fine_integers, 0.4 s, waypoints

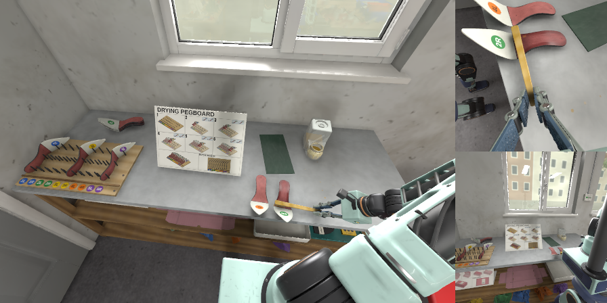R 351 -194 36, 27 42 -87, 96 -13 24, 13. Base. Head 6 49. Camera -2 143 762, 66 7 -75, 10 -99 0
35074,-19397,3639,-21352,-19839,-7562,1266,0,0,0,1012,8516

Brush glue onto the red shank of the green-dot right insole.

35202,-18651,3937,-21415,-19930,-7476,978,1,-11,0,982,8502
